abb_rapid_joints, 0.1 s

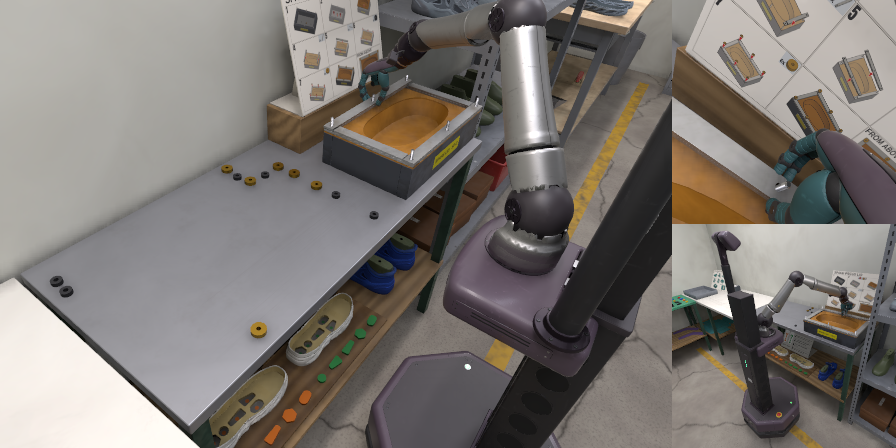R joints 41 42 6 70 29 40 -57, 622 -325 940, 2 -1 -100, 100 2 2, 25, tips 16 26 125, 24 66 125, 7 66 126, -10 43 56, -22 42 51. Torso joints 601. Base. Camera 0 777 1509, 42 -65 -64, -81 -59 7
MoveAbsJ [40.6,41.8,5.5,70.2,29.2,40.3,-56.7], vmax, fine, tool0;
g_MoveTo 24.9;
Set_thumb [15.7,26.3,124.5];
Set_index [23.7,66.3,125.3];
Set_middle [6.7,66.1,125.8];
Set_ring [-9.7,42.5,55.9];
Set_little [-21.9,41.7,50.6];
Set_torso [600.5];
Set_base [0.0,0.0,0.0];

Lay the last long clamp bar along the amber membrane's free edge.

MoveAbsJ [40.8,42.1,5.8,70.5,29.4,39.8,-57.1], vmax, fine, tool0;
g_MoveTo 9.8;
Set_thumb [16.4,44.3,119.5];
Set_index [22.4,57.3,123.3];
Set_middle [6.2,57.2,122.6];
Set_ring [-9.9,41.9,56.1];
Set_little [-21.6,41.7,50.5];
Set_base [0.0,-0.1,0.0];
